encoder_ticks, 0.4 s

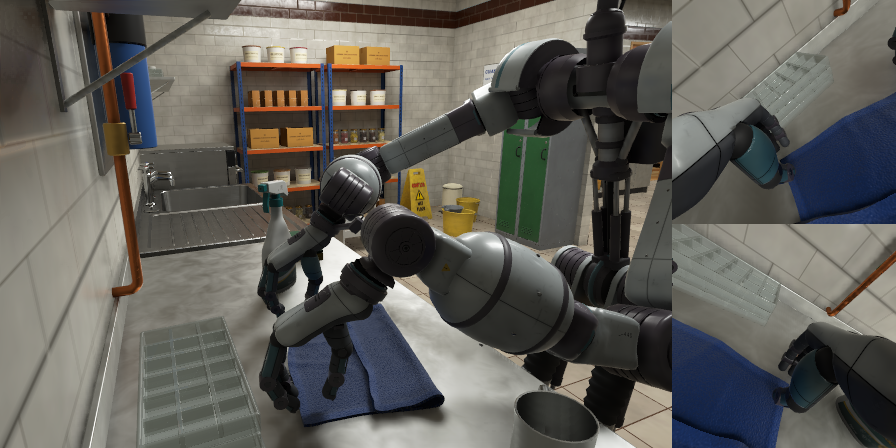R joints 67 37 -71 104 28 -84 75, 712 -96 43, 0 0 -100, 98 -21 0, 32, tips 21 32 153, 30 84 155, 6 84 154. L joints 39 13 -13 96 18 -84 3, 766 169 43, 0 0 -100, -98 21 0, 32, tips 21 -32 153, 30 -84 154, 6 -85 154. Torso joints 552. Camera 924 668 425, -36 -90 -26, -93 38 -2
2812,2464,1235,3235,2364,1095,2907,32,21,32,153,30,84,155,6,84,154,2494,2196,1903,3137,2254,1097,2087,32,21,-32,153,30,-84,154,6,-85,154,552

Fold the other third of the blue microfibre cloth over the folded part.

2791,2460,1231,3221,2342,1110,2916,32,21,31,153,30,84,155,6,85,155,2480,2196,1900,3121,2254,1127,2080,32,21,-31,153,30,-84,154,6,-84,154,553
